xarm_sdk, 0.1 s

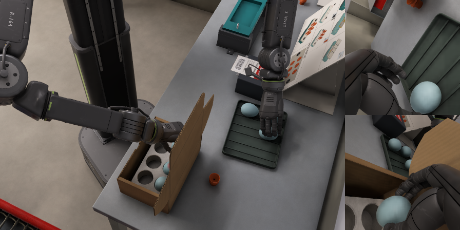R 498 -72 92, 20 15 -97, 14 97 18, 38, tips 13 12 104, 20 62 106, 5 63 106, -8 34 54, -18 33 49. L 588 198 69, 25 18 -95, -58 82 0, 53, tips 13 -6 104, 18 -72 106, 3 -72 105, -10 -72 102, -23 -75 92. Base. Camera 922 -400 989, -47 34 -82, 58 81 0
right.set_servo_cartesian([497.7, -72.3, 91.8, 169.6, 10.0, 170.2])
right.set_gripper_position(406)
right.move_thumb(12.6, 11.7, 104.5)
right.move_index(20.2, 62.3, 105.7)
right.move_middle(5.1, 63.2, 105.6)
right.move_ring(-8.1, 33.9, 54.1)
right.move_little(-18.0, 32.5, 49.2)
left.set_servo_cartesian([588.3, 197.9, 69.3, -180.0, 18.1, -144.7])
left.set_gripper_position(564)
left.move_thumb(12.7, -6.1, 104.2)
left.move_index(17.9, -72.2, 105.7)
left.move_middle(3.3, -72.0, 105.4)
left.move_ring(-10.4, -72.2, 102.3)
left.move_little(-23.3, -74.6, 91.9)
base.move(0.0, 0.0, 0.0)

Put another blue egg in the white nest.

right.set_servo_cartesian([497.7, -72.3, 92.0, 169.6, 10.0, 170.2])
right.set_gripper_position(232)
right.move_thumb(13.6, 21.7, 103.5)
right.move_index(19.2, 58.3, 104.7)
right.move_middle(5.1, 59.2, 104.6)
right.move_ring(-8.1, 34.0, 52.1)
right.move_little(-17.0, 32.5, 47.2)
left.set_servo_cartesian([588.3, 197.8, 69.4, -180.0, 18.1, -144.7])
left.set_gripper_position(567)
left.move_thumb(12.8, -6.2, 104.2)
left.move_middle(3.3, -72.1, 105.4)
left.move_ring(-10.3, -72.3, 102.3)
left.move_little(-23.2, -74.6, 92.1)
base.move(0.0, 0.2, 0.0)
